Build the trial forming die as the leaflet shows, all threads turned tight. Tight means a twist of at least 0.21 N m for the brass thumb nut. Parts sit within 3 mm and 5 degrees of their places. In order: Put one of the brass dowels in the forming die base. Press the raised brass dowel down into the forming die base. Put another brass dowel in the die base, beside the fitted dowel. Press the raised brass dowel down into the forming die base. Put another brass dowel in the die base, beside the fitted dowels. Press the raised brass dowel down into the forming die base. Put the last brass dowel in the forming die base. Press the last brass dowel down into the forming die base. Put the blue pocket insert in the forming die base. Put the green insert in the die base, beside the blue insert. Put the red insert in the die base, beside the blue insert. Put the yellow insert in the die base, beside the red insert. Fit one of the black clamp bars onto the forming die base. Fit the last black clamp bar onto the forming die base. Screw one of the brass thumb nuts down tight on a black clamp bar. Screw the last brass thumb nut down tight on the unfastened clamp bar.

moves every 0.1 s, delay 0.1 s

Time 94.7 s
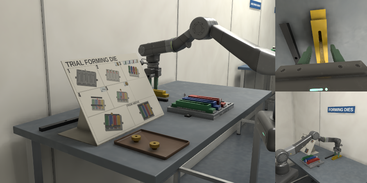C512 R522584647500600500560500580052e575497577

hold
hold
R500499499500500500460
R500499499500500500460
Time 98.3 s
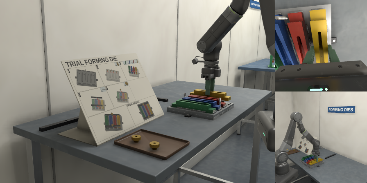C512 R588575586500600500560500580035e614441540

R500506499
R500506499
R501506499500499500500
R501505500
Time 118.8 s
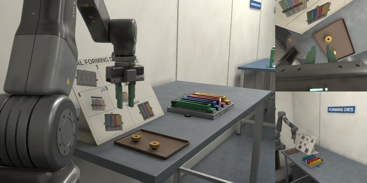C512 R488559466500600500589500546029e463440401

R443511473500511500500
R440511476500512500500
R438510480500513501500
R437509484500514501503
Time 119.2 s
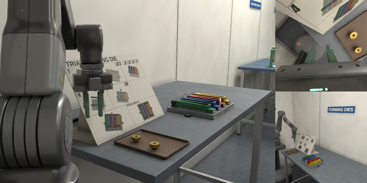C512 R460564455501600500596500528029e452436393

R436508490500516501500
R435506497500517501506
R435504506500519501500
R437503516500521501503
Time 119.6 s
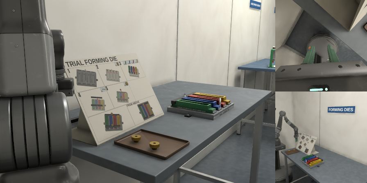C512 R432567453501600500600499503035e441438394

R444502530500523501500
R453500542500524501500
R468500554500523501500
R483502561501522501500
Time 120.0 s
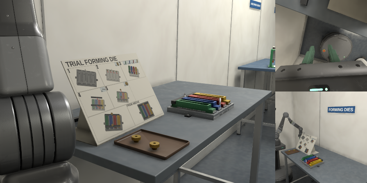C512 R412567470501600500595499469038e430445405

R500504564501520501500
R511505563500517500500
R521508562500515500500
R527511559501513500500
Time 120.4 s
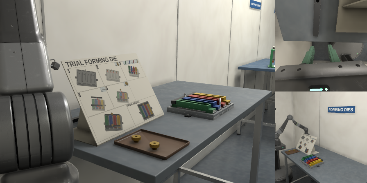C512 R415570498500600499583499445038e429457424

R530513552501510500500
R529515544501508500500
R522517530501505500500
R514516516501503500500
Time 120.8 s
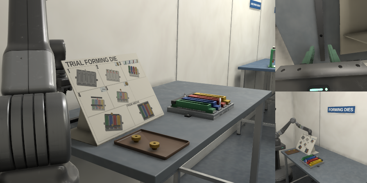C512 R427577517500600499576499435038e433470438

R506509505
R502502500
hold
hold
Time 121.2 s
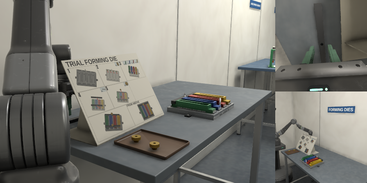C512 R428580518500600500575500434038e434472440

R501505499
R502511499
R502516499
R502516499
R501513499
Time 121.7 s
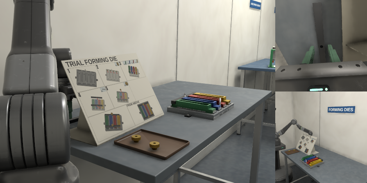C512 R429585519500600500575500434038e433475442

R500508498
R500503498
R500500499
hold
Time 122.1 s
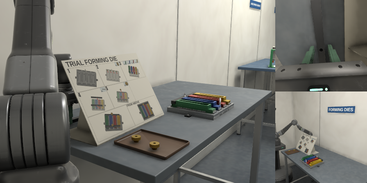C512 R429588518500600500575500434038e433476443

R500499499500499500462
hold
hold
hold
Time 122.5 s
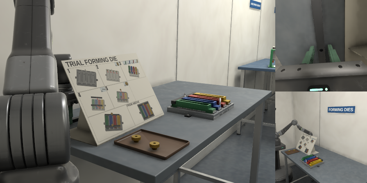C512 R429589519500600500576500435036e433476443

hold
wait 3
R499485499
R498470500
R497452500
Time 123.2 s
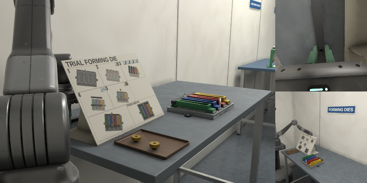C512 R429587519500600500576500435020e433475442

R497441500
R498434499
R500433496
R503433494
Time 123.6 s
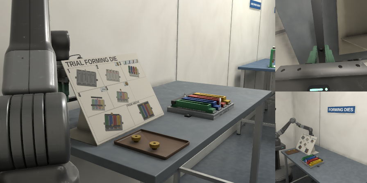C512 R428563519500600500576500435020e435466435

R505434493
R508435490
R511435487
R517439481
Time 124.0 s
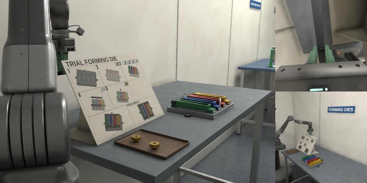C512 R430532516500600500576500435020e439454423

R524446474
R534460466
R542475460
R547492457500501500500
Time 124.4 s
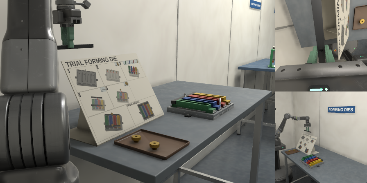C512 R442512504500600500576500435020e446444409

R548506456
R546520458
R542530460
R539537463
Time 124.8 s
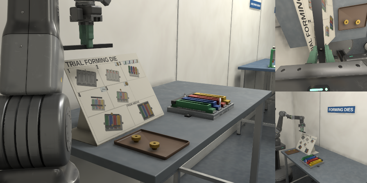C512 R460515488500600501575500434020e453438397

R538539464
R538541465
R537541465
R537542465
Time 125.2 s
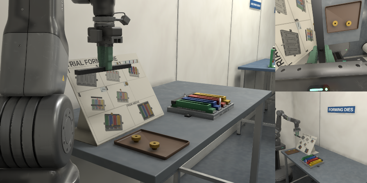C512 R478534470500600500575500434020e459435389

R536541465
R534539466
R531535469
R524527476
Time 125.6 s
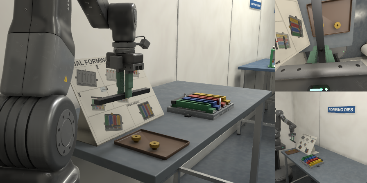C512 R493552456500600500575500434020e464436390

R517519483
R508509491
R502502497
hold
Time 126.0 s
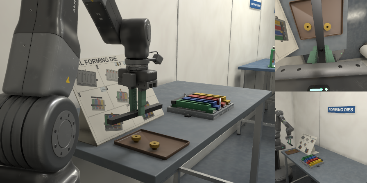C512 R499559450500600500575500434020e466436392

hold
hold
R500499499
B500499501
B501495506
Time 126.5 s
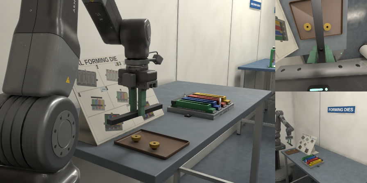C512 R499559450500600500575500434020e466436392

B503489513
B506483520
B508477527
B509471533
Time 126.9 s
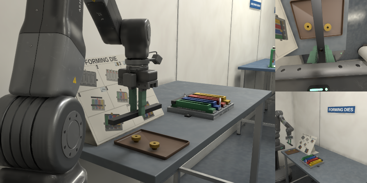C512 R500559450500600500579500439020e470436391

B511466539
B513462545
B515457552
B516452557
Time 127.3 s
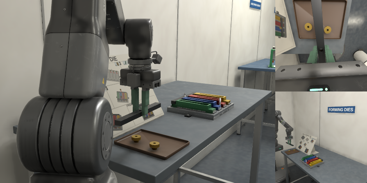C512 R502559451500600500586500450020e480436388

B518448561
B520445566
B521441570
B522438574
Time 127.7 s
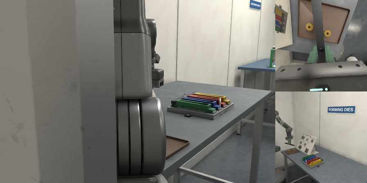C512 R504559453500600500595500468020e496436387

B524436576
B525434579
B525433581
B525432582
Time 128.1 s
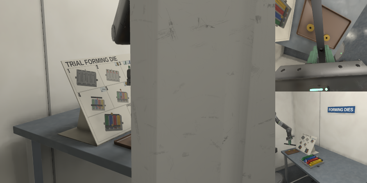C512 R507559455500600500599500488020e509436388

B526431582
B526430583
B526431583
B525432582
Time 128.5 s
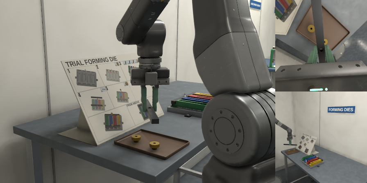C512 R509559459500600500599500516020e532436397

B525433580
B524435578
B523438575
B522440571
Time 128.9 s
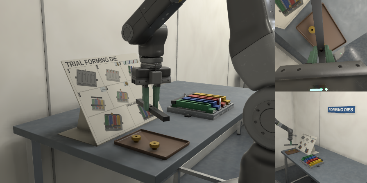C512 R510559463500600500592500538020e547436408

B520443568
B519446564
B517450559
B516455554
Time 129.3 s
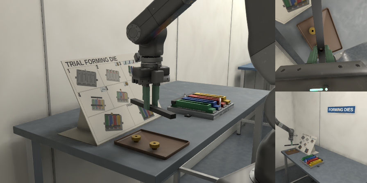C512 R510559466500600500583500556020e557436419

B514459548
B512464543
B510469537
B508475530
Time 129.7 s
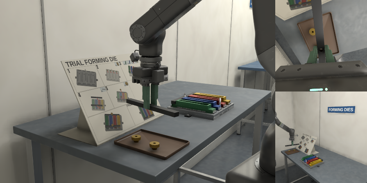C512 R510559468500600500575500566020e562436428

B506480523
B504486517
B503491510
hold
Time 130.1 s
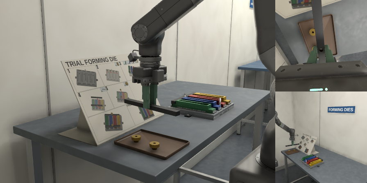C512 R509559469500600500571500570020e564436432

hold
hold
hold
hold
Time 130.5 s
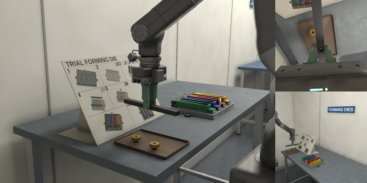C512 R509559469500600500571500570020e564436432

R508494508500496500500
R518489518500490500500
R530488530500483500500
R539491540500477500500
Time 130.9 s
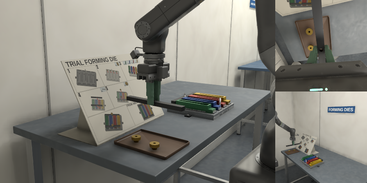C512 R514557474500600500564500577020e567436432

R544494546500474500500
R546496548501473500500
R546499549501473499500
R546500549501472499500
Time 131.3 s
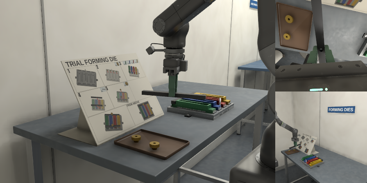C512 R533555494499600499530501595020e574434438

R546501549501472499500
R546502548501473499500
R546504548501473499500
R546504548501472500500
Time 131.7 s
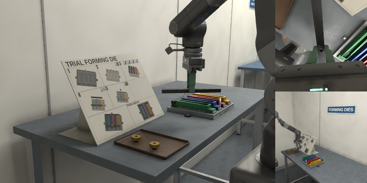C512 R555556517500600500484500599020e578437451

R546506548501472500500
R546507548501473499500
R545509548501473499500
R544511547500473499500
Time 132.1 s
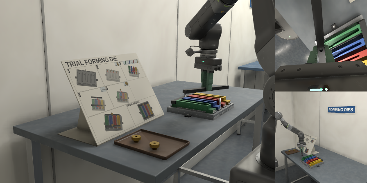C512 R572559535500600500450500587020e581440462

R542514544500475499500
R537517538501478500500
R526518526501484500500
R515517515501491500500
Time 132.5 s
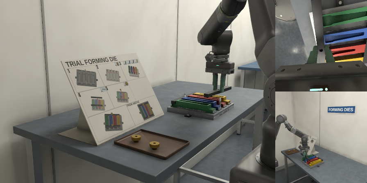C512 R590567554500600499422500563020e587450481

R506510506501496499500
hold
hold
hold
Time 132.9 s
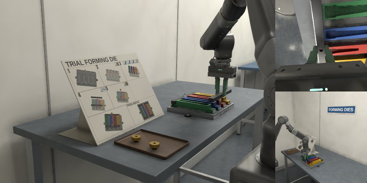C512 R592570556500600500420500560020e587452484

hold
hold
R499499499
R499499498
R499498498
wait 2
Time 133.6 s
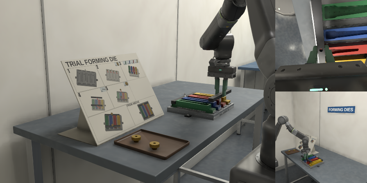C512 R591570555500600500420500560020e587452484

hold
R500500499
R500501499500500501500
R500502498
R500502498
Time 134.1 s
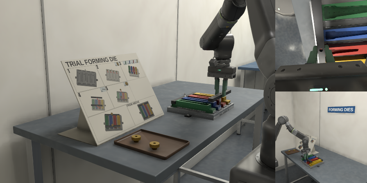C512 R591570555500600500420500560020e587452484

R500503498
R500504499
R500504499
R500504499
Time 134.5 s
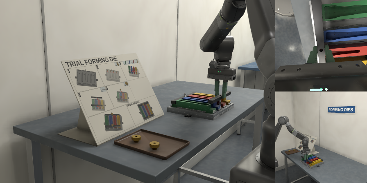C512 R591573555500600500420500560020e587453485

R501504499
R501504498
R501503498
R500503498
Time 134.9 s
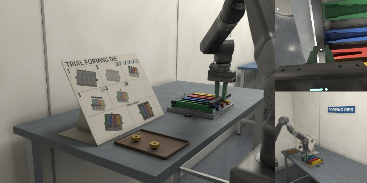C512 R591575555500600500420500560020e587454486

R500504499
R500504499
R500504499
R500504499
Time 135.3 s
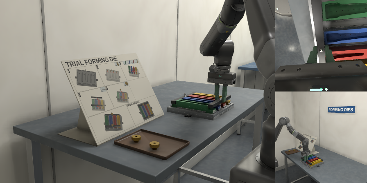C512 R591577555500600500420500560020e587455487

R500504498
R500503498
R500502499
hold
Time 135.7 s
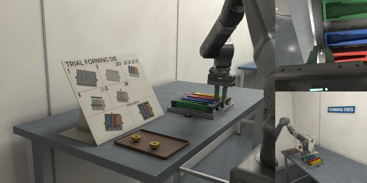C512 R591579555500600500420500560020e586456489

hold
R500500499500499500510
R500500499500499500509
hold
hold
